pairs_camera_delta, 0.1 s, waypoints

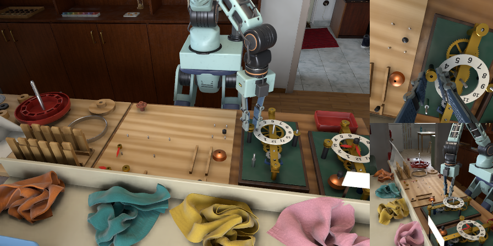R 214 -1 923, 6 79 61, 95 -24 21, 24. Base. Camera 681, -6 -79 -61

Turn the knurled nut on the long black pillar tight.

position x=+0 y=+1 z=+1 rotation rx=+2.2 ry=+28.2 rz=+21.7 grip=-10 | base forward=+0 left=+0 turn_left=+0.0
